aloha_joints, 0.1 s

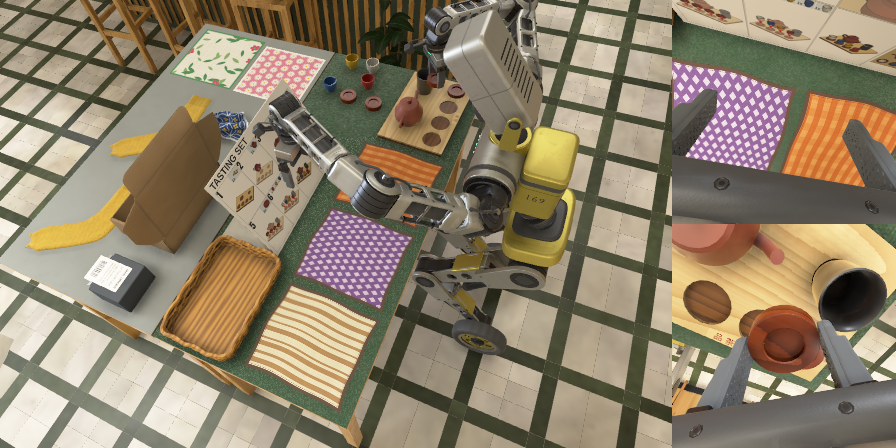R joints 131 73 -109 125 112 -104 12, 313 -298 123, -5 -5 -100, 65 -76 1, 57. L joints 131 29 -122 64 125 -98 27, 520 237 220, 0 0 -100, 0 -100 0, 110. Torso joints 237. Base. Camera 34 868 1186, 29 -44 -85, -91 -40 -10
[2.282, 0.508, -2.123, 1.112, 2.182, -1.710, 0.473, 1.00, 2.279, 1.269, -1.898, 2.184, 1.949, -1.808, 0.211, 0.52, 0.237, 0.000, 0.000, 0.000]

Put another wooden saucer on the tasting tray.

[2.281, 0.508, -2.123, 1.111, 2.181, -1.710, 0.473, 1.00, 2.275, 1.331, -1.890, 2.292, 1.954, -1.807, 0.265, 0.48, 0.237, 0.000, 0.000, 0.000]
